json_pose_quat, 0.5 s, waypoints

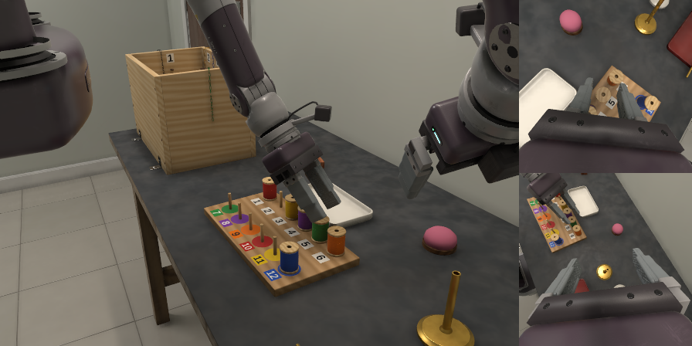R 481 -329 243, 39 56 -73, 92 -32 24, 94. L 477 -87 82, 31 -53 -79, -87 -50 0, 45. Camera 111 -629 441, 38 83 -41, 90 -43 -3
{"right": {"position": [0.481, -0.329, 0.243], "rotation": [0.109, -0.733, -0.573, -0.350], "gripper": 0.094}, "left": {"position": [0.477, -0.087, 0.082], "rotation": [0.164, 0.819, -0.472, 0.282], "gripper": 0.045}}

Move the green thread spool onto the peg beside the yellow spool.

{"right": {"position": [0.481, -0.329, 0.244], "rotation": [0.109, -0.733, -0.574, -0.350]}, "left": {"position": [0.477, -0.086, 0.053], "rotation": [0.164, 0.819, -0.471, 0.282]}}
